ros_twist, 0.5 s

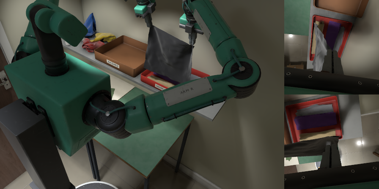R 598 -244 1510, 28 0 -96, 1 -100 0, 2. L 606 3 1519, 31 -9 -95, 95 4 31, 2. Base. Camera -263 -590 1960, 61 44 -66, 60 -80 3

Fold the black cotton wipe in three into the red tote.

right_twist: {linear: {x: 0.150, y: -0.016, z: -0.043}, angular: {x: 0.00, y: -0.05, z: 0.00}}
right_gripper: {position: 0.000}
left_twist: {linear: {x: 0.156, y: -0.011, z: -0.044}, angular: {x: 0.00, y: -0.08, z: 0.00}}
left_gripper: {position: 0.000}
cmd_vel: {linear: {x: 0.000, y: 0.000}, angular: {z: 0.000}}
